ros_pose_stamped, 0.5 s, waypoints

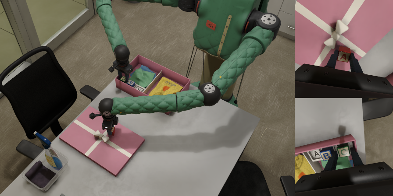R 600 -369 841, 0 0 -100, 0 -100 0, 40. L 932 -209 829, 0 0 -100, -92 -39 0, 35. Base. Camera 1609 476 2324, -51 -34 -79, -56 83 1
right_pose: {position: {x: 0.6001, y: -0.3690, z: 0.8414}, orientation: {x: 1.000, y: 0.002, z: 0.000, w: 0.001}}
right_gripper: {position: 0.0400}
left_pose: {position: {x: 0.9318, y: -0.2091, z: 0.8294}, orientation: {x: 0.834, y: -0.551, z: 0.000, w: 0.002}}
left_gripper: {position: 0.0350}
base: {forward: 0.0000, left: 0.0000, turn_left: 0.000}

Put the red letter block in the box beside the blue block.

right_pose: {position: {x: 0.6235, y: -0.3862, z: 0.8950}, orientation: {x: 0.999, y: 0.040, z: 0.000, w: 0.000}}
right_gripper: {position: 0.0430}
left_pose: {position: {x: 0.9028, y: -0.1898, z: 0.8939}, orientation: {x: 0.866, y: -0.501, z: 0.002, w: -0.002}}
left_gripper: {position: 0.0000}
base: {forward: 0.0001, left: 0.0000, turn_left: 0.000}
